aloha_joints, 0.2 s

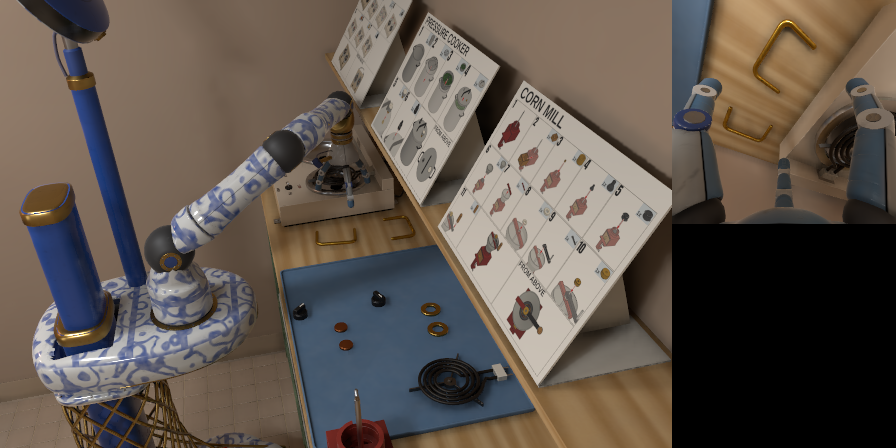R joints -4 56 64 68 -49 83 -28, 523 326 140, 0 0 -100, 1 100 0, 142, tips 0 -82 147, 71 40 147, -70 41 147. Torso joints 551. Base. Camera 263 -1328 1034, 11 85 -52, 98 -18 -8
[-0.075, 0.980, 1.125, 1.180, -0.850, 1.452, -0.484, 1.00, 0.000, -0.082, 0.147, 0.071, 0.040, 0.147, -0.070, 0.041, 0.147, 0.551, 0.000, 0.000, 0.000]

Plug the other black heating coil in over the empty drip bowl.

[-0.080, 0.981, 1.123, 1.176, -0.851, 1.453, -0.482, 1.00, 0.000, -0.082, 0.147, 0.071, 0.041, 0.147, -0.071, 0.041, 0.147, 0.551, 0.000, -0.027, 0.000]
